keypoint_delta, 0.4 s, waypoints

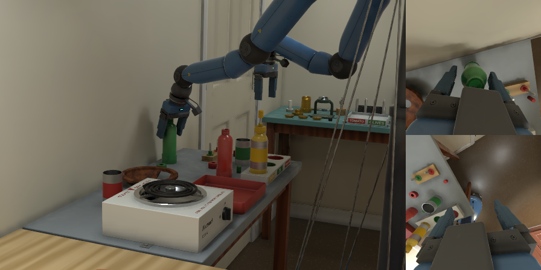R 247 295 2165, 0 100 0, 60 0 80, 94. L -109 411 1979, -23 94 25, 74 1 67, 74. Base. Camera 521, 0 21 98, 100 -2 0

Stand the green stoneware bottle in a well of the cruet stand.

R500500500 L500500500477499480524500522 B501500500
